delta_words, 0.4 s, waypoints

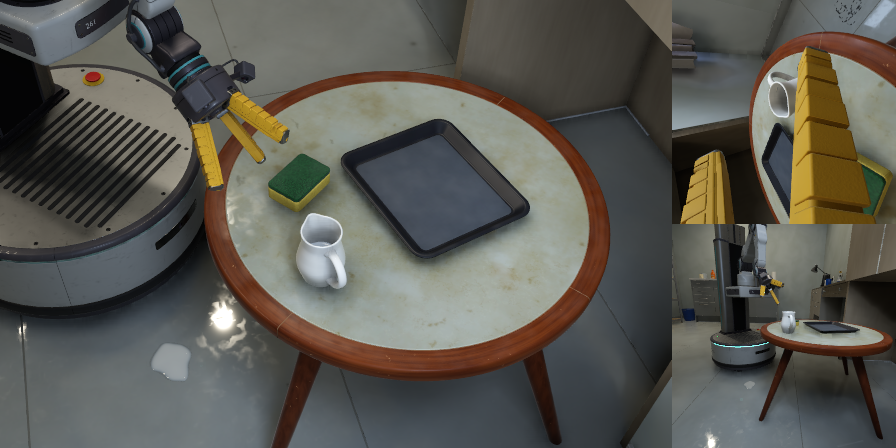R -87 848 855, 61 57 -56, -65 76 7, 101. Camera 1438, 2 75 66, 100 -3 0

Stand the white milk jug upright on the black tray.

R right 69 down 52 near 41 tipaway 6 cw 9 tipright 24
